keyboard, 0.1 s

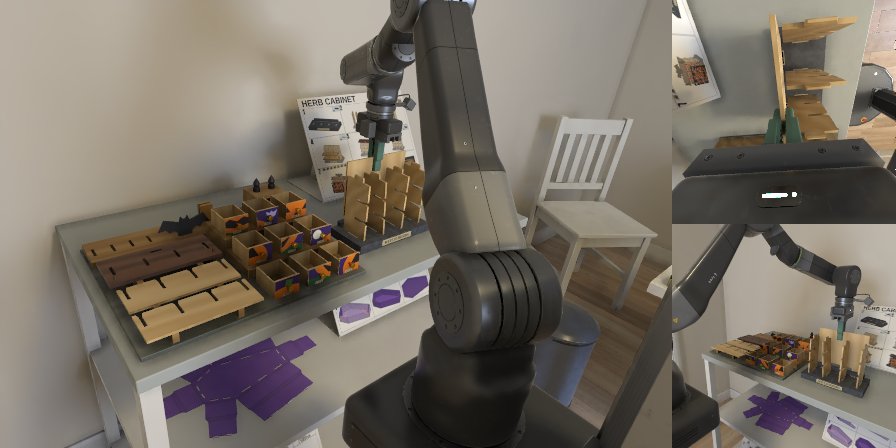R 120 376 1072, 0 100 0, 62 0 -78, 4. Base. Camera 547, 3 45 89, 100 -7 0

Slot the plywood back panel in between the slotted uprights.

> d1 f2 s1 x4
